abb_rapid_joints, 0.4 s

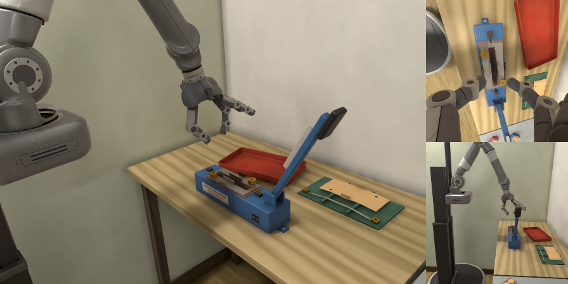R joints -5 23 -15 130 9 16 -12, 525 -80 236, 24 -8 -97, 94 -21 25, 37, tips 0 -32 176, 30 125 157, 0 29 178, -30 125 157. Torso joints 885. Base. Camera -112 -789 593, 61 69 -38, 72 -68 -8
MoveAbsJ [-5.1,23.2,-14.8,129.7,9.5,15.8,-11.6], vmax, fine, tool0;
g_MoveTo 37.2;
Set_thumb [0.0,-31.6,175.6];
Set_index [30.3,124.7,156.9];
Set_middle [0.0,29.0,178.3];
Set_ring [-30.3,124.8,156.6];
Set_torso [885.0];
Set_base [0.0,0.0,0.0];

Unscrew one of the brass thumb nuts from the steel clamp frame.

MoveAbsJ [-5.8,23.8,-14.3,128.8,11.2,14.7,-9.8], vmax, fine, tool0;
g_MoveTo 36.9;
Set_thumb [0.0,-31.2,175.3];
Set_index [30.3,125.0,157.3];
Set_middle [0.0,28.7,178.2];
Set_ring [-30.3,124.3,156.3];
Set_base [0.1,0.0,0.0];
